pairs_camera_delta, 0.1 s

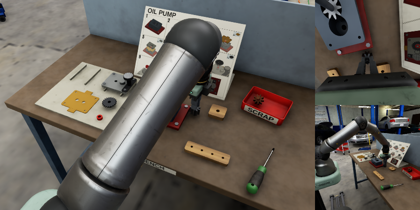R 143 0 977, 1 71 70, 57 -58 58, 11. Camera 741, -1 -71 -70

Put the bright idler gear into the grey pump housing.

position x=+0 y=-1 z=-1 rotation rx=+0.0 ry=+0.0 rz=+0.0 grip=-11
